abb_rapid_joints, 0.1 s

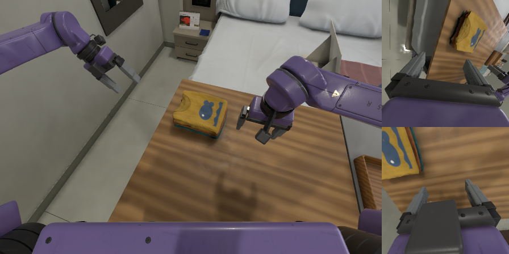R joints 104 65 92 135 57 117 -131, 380 -199 191, 13 -4 -99, -32 -95 0, 94. L joints 122 49 53 81 118 89 -15, 558 227 207, -6 -53 -85, -10 -84 53, 94. Torso joints 685. Base. Head 0 57. Camera 120 0 607, 54 0 -84, 0 -100 0
T_ROB_R: MoveAbsJ [103.5,64.6,91.7,134.7,56.6,117.3,-130.5], vmax, fine, tool0;
T_ROB_R: g_MoveTo 94.0;
T_ROB_L: MoveAbsJ [122.3,48.7,53.0,81.2,118.0,88.5,-15.0], vmax, fine, tool0;
T_ROB_L: g_MoveTo 93.8;
Set_torso [685.1];
Set_base [0.0,0.0,0.0];
Set_head [-0.1,57.3];

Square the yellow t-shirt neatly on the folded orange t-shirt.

T_ROB_L: MoveAbsJ [123.0,48.5,53.1,80.9,117.9,89.6,-15.1], vmax, fine, tool0;
Set_head [-0.1,57.2];
